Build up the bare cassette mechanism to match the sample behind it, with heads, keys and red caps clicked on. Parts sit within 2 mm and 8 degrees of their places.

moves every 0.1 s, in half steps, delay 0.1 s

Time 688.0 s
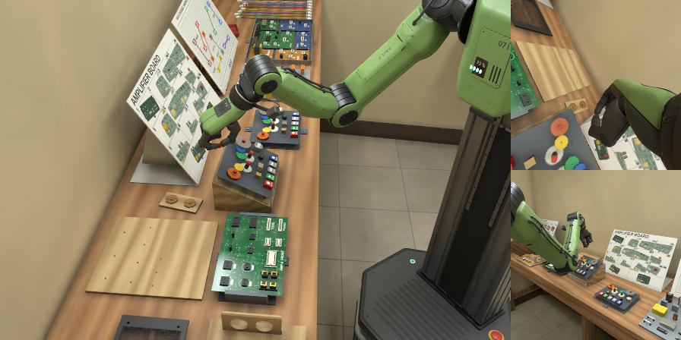C539 R472676492492597524405499470000t518535606i519555608m506545565r490542558e549669522

R520502589502538499500
R520508584502538499500
R518514580500538500500
R516518577500538500500
R516524572500538500500
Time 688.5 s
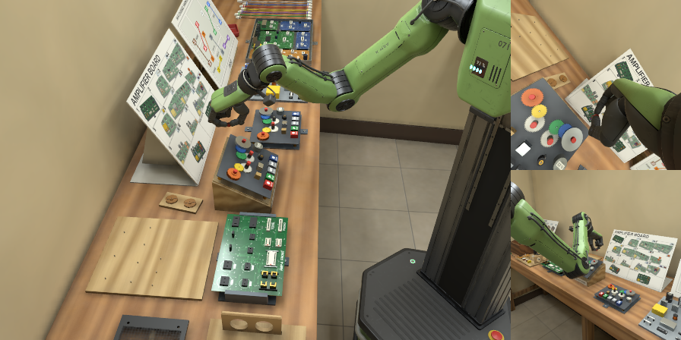C539 R477678516501597525400500506000t517535606i519555608m506545565r490542558e552669542

R517530570502538499500
R516540568502536499500
R514550564502532499500
R512556550500524500500
R509556531
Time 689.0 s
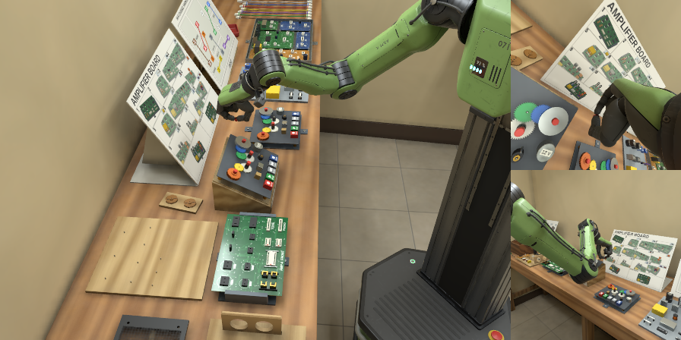C539 R481686531509597524406500534000t517535606i519555608m506545565r490542558e556668551

R505542515
R503522505
hold
hold
R500500500 B499500499
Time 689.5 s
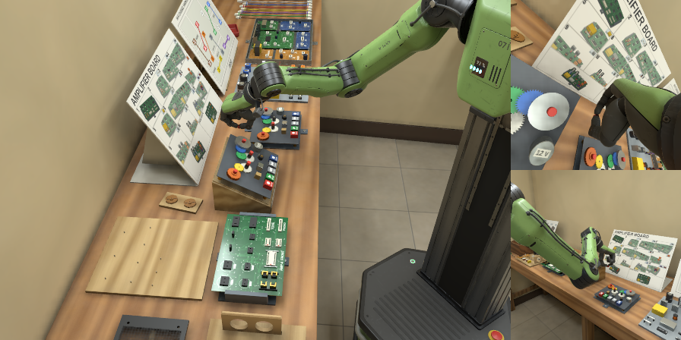C539 R482695536510597524408500539000t517535606i519555608m506545565r490542558e559669555

B491500489
B476501471
R505496504500500500500 B462501455
R509494509 B456502451
B461501456
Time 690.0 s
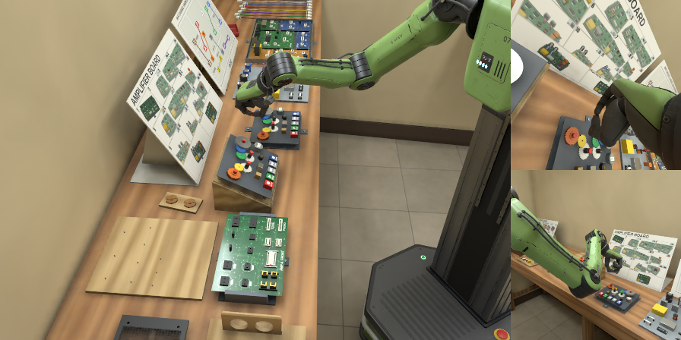C539 R500695560513597522413500549000t517535606i519555608m506545565r490542558e578669570

B474501470
hold
R490504493
hold
hold
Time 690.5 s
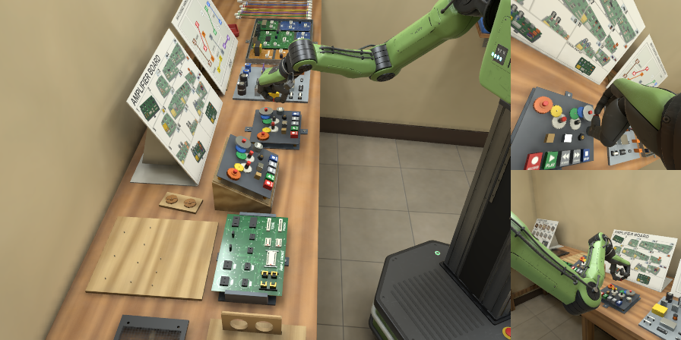C539 R508695569514597522415500553000t517535606i519555608m506545565r490542558e588669576

hold
hold
hold
hold
hold
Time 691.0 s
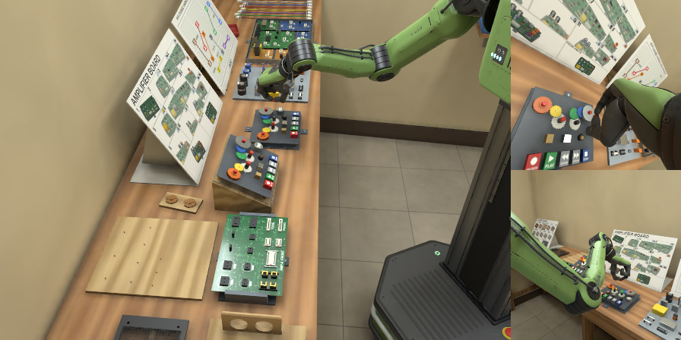C539 R508695570514597522415500553000t517535606i519555608m506545565r490542558e588669576

hold
R501514504
R499530506500498500500
R499548506500492500500
R500556503500488500500
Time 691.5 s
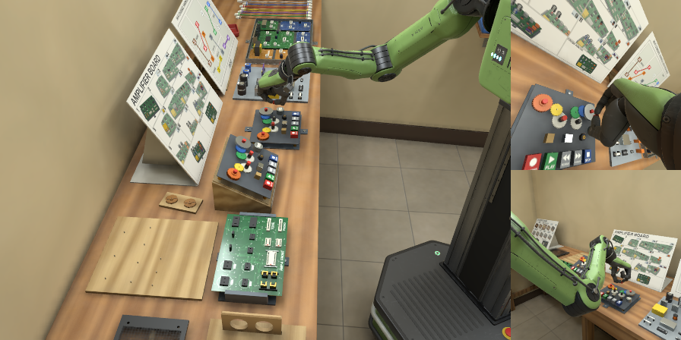C539 R508700571513597522414500552000t517535606i519556608m506545565r490542558e590670576

R501552502500488500500
R500536500500490500500
R500520500
hold
hold
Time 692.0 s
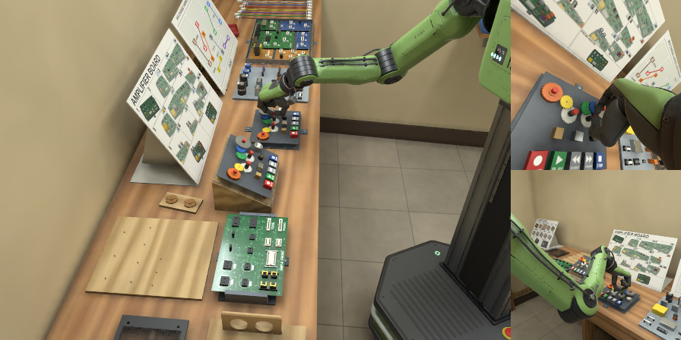C539 R508709571512597523411500546000t517535606i519555608m506545565r490542558e593672576

hold
R500500497500498500500
R500504497
R500508500500498500500
R500508500500498500500
R500506500
R500504500500498500500
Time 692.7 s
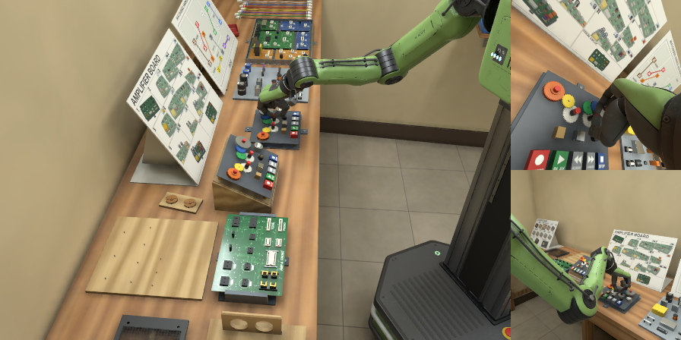C539 R508710571512597523410500544000t517535606i519555608m506545565r490542558e594673576

hold
hold
Rt500503499
Rt500501500i500499500
Rt500499500i500501500
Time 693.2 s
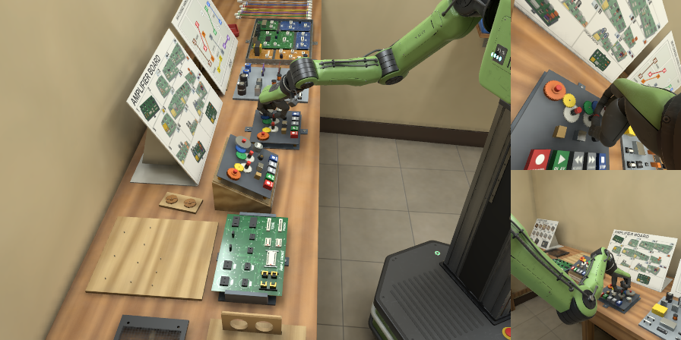C539 R508710571512597523410500543000t517535606i519555608m506545565r490542558e594673576

Rt500498500i500502500
Rt500496501i500504500
Rt500496501i499504500
Rt500497500i499505500m500500501r500500501
Rt500500499m500499505r500499504
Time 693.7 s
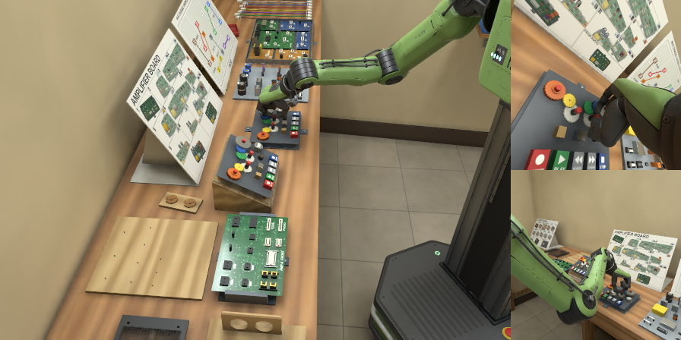C539 R508710571512597523410500543005t517532607i519559608m506545565r490542558e594673576

Rm500500506r500499505
Rt500501500m500500506r500499505
R500498500m500500502r500499504
R500492500500502500500m500500502r500499503
R500486500500504500500t500504500i500495499m500499503
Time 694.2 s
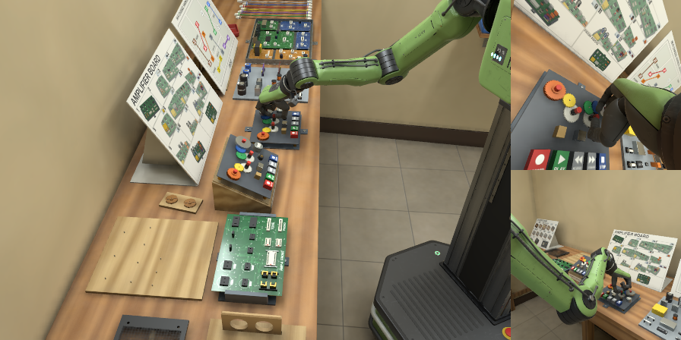C539 R508710571512597523410500543007t517532606i518563608m506544571r490541564e594673576

R502486499500504500500t500505500
R502490499500504500500i500495500
Ri500495500
R498500501500500500500i500495500
R500504500t500501500i501495500
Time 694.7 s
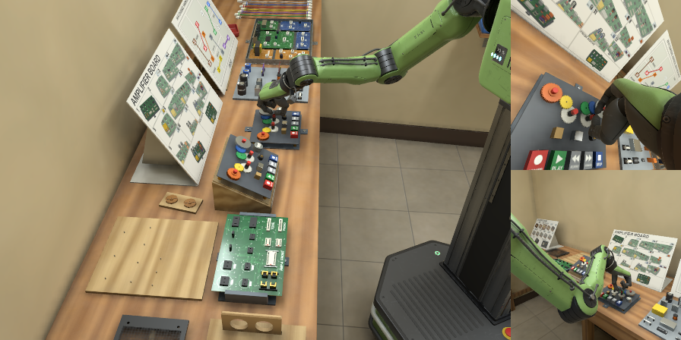C539 R509708571512597523411501546000t517537606i518557608m506543574r490540566e593672576

R500506500500498500500t500502500i500495500
R502508499t500503500i500497500
R503510500500496500500t500504500
R503514500500496500500t500504500i500499500
R504518502500496500500t500500499
